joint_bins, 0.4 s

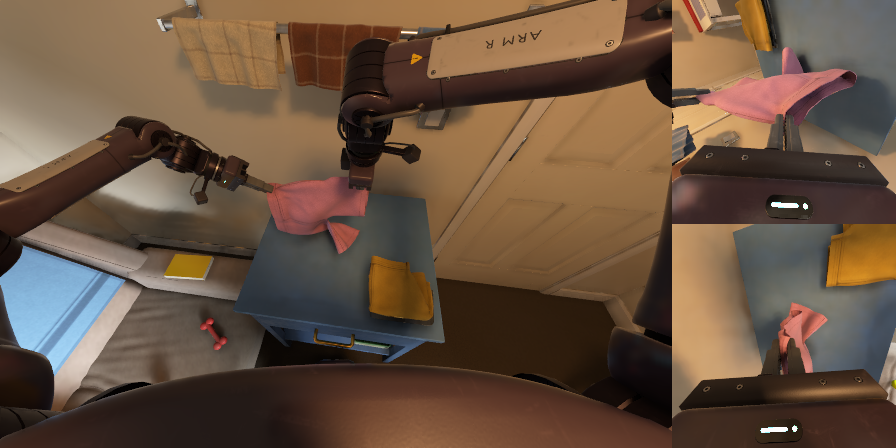R joints 127 17 -120 100 -67 12 91, 543 -69 324, 34 -6 -94, -92 16 -35, 9. L joints 84 54 -89 77 -54 42 104, 588 181 262, 8 -79 -60, 37 59 -72, 2. Torso joints 801. Base. Camera 131 0 703, 60 -1 -80, -2 -100 0

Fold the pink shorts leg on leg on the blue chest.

128 127 128 127 128 129 128 11 128 129 128 128 129 128 127 10 128 128 128 128
